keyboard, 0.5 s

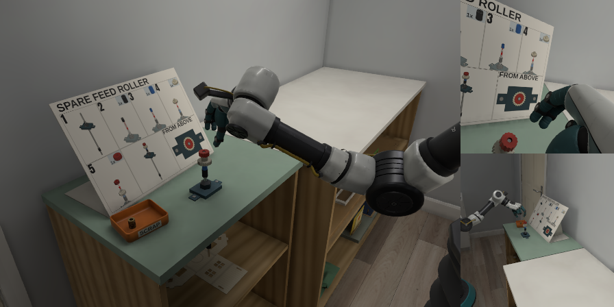R -43 342 772, -27 94 22, -25 -29 92, 46, tips 15 16 124, 24 77 125, 6 78 126, -10 40 66, -22 39 60. Base. Camera 524, 0 46 89, 100 1 0

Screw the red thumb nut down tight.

> d25 r22 s19 i10 j13 x1
